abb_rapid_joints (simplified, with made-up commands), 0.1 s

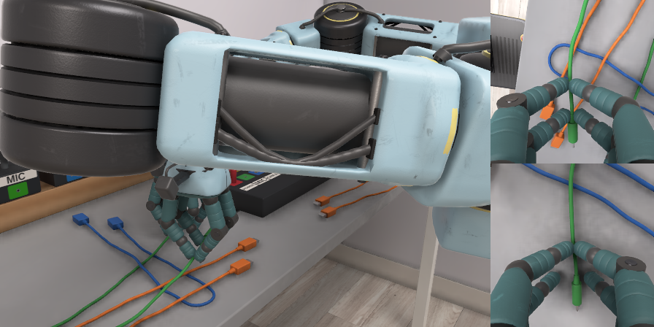R joints 100 4 -116 66 118 -65 43, 520 38 18, -4 16 -99, 98 19 0, 0, tips 19 -6 130, 19 9 131, -19 21 131, -19 -21 131. L joints 103 47 -105 119 95 -81 -100, 403 142 63, 0 0 -100, 99 16 0, 0, tips 18 4 129, 19 -10 131, -19 -8 129, -19 9 129. Torso joints 579. Base. Camera 74 603 369, 46 -83 -32, -87 -49 0
T_ROB_R: MoveAbsJ [100.4,3.6,-116.3,66.2,118.1,-64.8,43.2], v10, fine, tool0;
T_ROB_R: g_MoveTo 0.0;
T_ROB_R: Set_thumb [18.6,-5.5,130.4];
T_ROB_R: Set_index [18.6,8.9,130.5];
T_ROB_R: Set_middle [-18.6,20.6,130.8];
T_ROB_R: Set_ring [-18.6,-21.2,130.7];
T_ROB_L: MoveAbsJ [103.4,46.7,-104.8,119.1,95.4,-81.1,-100.2], v10, fine, tool0;
T_ROB_L: g_MoveTo 0.0;
T_ROB_L: Set_thumb [18.3,3.9,128.8];
T_ROB_L: Set_index [18.6,-10.3,130.6];
T_ROB_L: Set_middle [-18.6,-8.5,129.4];
T_ROB_L: Set_ring [-18.6,8.9,129.2];
Set_torso [578.9];
Set_base [0.0,0.0,0.0];

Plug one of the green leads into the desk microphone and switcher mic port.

T_ROB_R: MoveAbsJ [98.5,9.0,-113.3,69.2,119.5,-61.5,40.0], v300, fine, tool0;
T_ROB_R: Set_thumb [18.6,-0.3,128.2];
T_ROB_R: Set_index [18.6,0.0,126.9];
T_ROB_R: Set_middle [-18.6,21.2,131.1];
T_ROB_R: Set_ring [-18.6,-21.1,130.7];
T_ROB_L: MoveAbsJ [103.4,46.8,-104.9,119.2,95.3,-81.1,-100.2], v10, fine, tool0;
T_ROB_L: Set_thumb [18.4,0.7,127.7];
T_ROB_L: Set_index [18.6,-2.4,127.4];
T_ROB_L: Set_middle [-18.6,8.0,121.2];
T_ROB_L: Set_ring [-18.6,-6.0,122.1];
